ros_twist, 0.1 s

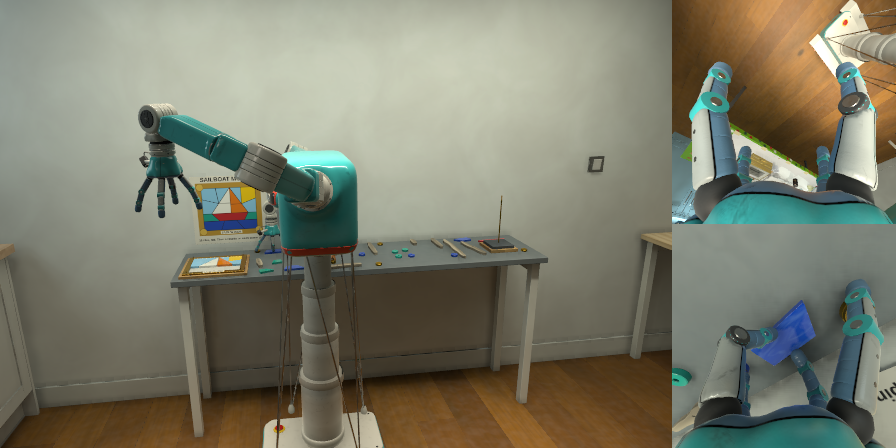R 181 -642 20, -1 -1 -100, 9 -100 1, 26, tips 0 -18 122, 80 0 120, 0 21 122, -76 0 121. L 389 429 485, 0 0 -100, 0 -100 0, 126, tips 0 73 123, 73 0 123, 0 -73 123, -73 0 123. Base. Camera 93 1608 738, -10 -96 -26, -99 11 -2

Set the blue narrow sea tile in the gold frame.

right_twist: {linear: {x: 0.000, y: 0.000, z: 0.000}, angular: {x: 0.00, y: 0.00, z: 0.00}}
right_gripper: {position: 0.011}
right_thumb: {thumb_x: 0.000, thumb_y: 0.000, thumb_z: 0.000}
right_index: {index_x: 0.000, index_y: 0.000, index_z: 0.000}
right_middle: {middle_x: 0.000, middle_y: 0.000, middle_z: 0.000}
right_ring: {ring_x: 0.000, ring_y: 0.000, ring_z: 0.000}
left_twist: {linear: {x: 0.000, y: 0.000, z: 0.000}, angular: {x: 0.00, y: 0.00, z: 0.00}}
left_gripper: {position: 0.126}
left_thumb: {thumb_x: 0.000, thumb_y: 0.000, thumb_z: 0.000}
left_index: {index_x: 0.000, index_y: 0.000, index_z: 0.000}
left_middle: {middle_x: 0.000, middle_y: 0.000, middle_z: 0.000}
left_ring: {ring_x: 0.000, ring_y: 0.000, ring_z: 0.000}
cmd_vel: {linear: {x: 0.000, y: 0.000}, angular: {z: 0.00}}
